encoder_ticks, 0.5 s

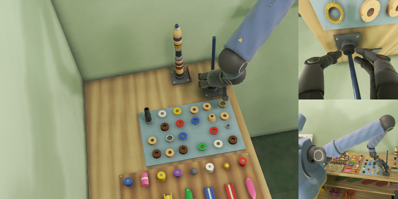R joints -25 121 -9 126 -63 -28 138, 510 -735 44, 15 -56 -82, 98 1 18, 38, tips 0 -31 176, 15 30 178, -15 29 178. Torso joints 569. Base. Camera 696 201 1220, 5 -60 -80, -99 6 -11
1767,3421,1950,3479,1337,1732,3621,38,0,-31,176,15,30,178,-15,29,178,569,0,0,2048

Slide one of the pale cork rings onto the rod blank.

1729,3468,2035,3502,1319,1797,3655,38,0,-30,176,15,30,178,-15,30,178,570,0,0,2048
